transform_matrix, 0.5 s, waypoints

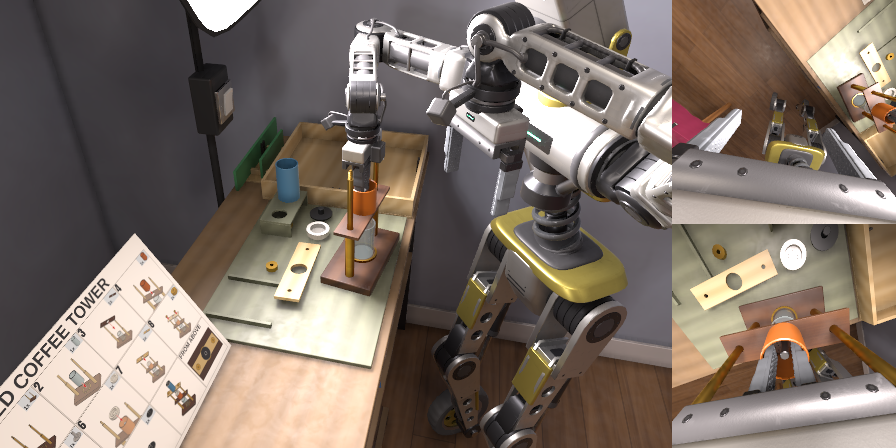R 315 -235 1016, -1 0 -100, -70 -72 0, 20. L 312 138 1247, 0 0 -100, 0 -100 0, 110. Base. Camera 727 667 1664, -29 -74 -60, -93 37 -1
right matrix: 0.717 -0.697 -0.007 0.315 -0.697 -0.717 0.005 -0.235 -0.008 0.001 -1.000 1.016; gripper: 0.020
left matrix: 1.000 0.001 0.000 0.312 0.001 -1.000 0.000 0.138 0.000 0.000 -1.000 1.247; gripper: 0.110
base: 0.000 0.000 0.000

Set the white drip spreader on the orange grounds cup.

right matrix: 0.717 -0.697 -0.004 0.315 -0.697 -0.717 -0.006 -0.235 0.002 0.007 -1.000 1.040
left matrix: 1.000 0.001 -0.001 0.312 0.001 -1.000 0.000 0.138 -0.001 0.000 -1.000 1.247
